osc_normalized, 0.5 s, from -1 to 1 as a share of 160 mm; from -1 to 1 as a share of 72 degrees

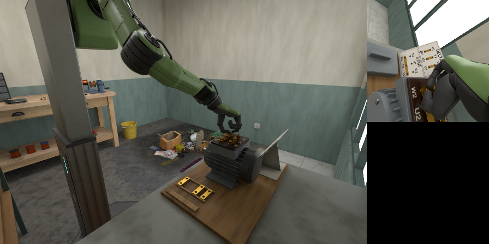R 334 -549 192, -10 -27 -96, 79 -61 9, 1, tips 18 35 106, 20 58 108, 7 44 71, -10 40 63. Base. Camera -271 -861 469, 68 66 -32, 70 -72 -1

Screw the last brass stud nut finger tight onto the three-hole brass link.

[0.003, 0.013, -0.013, 0.094, -0.157, -0.415, 1.00, 0.007, 0.026, -0.010, -0.001, -0.020, -0.009, 0.000, 0.007, -0.025, 0.000, 0.008, -0.021, 0.000, 0.000, 0.000]
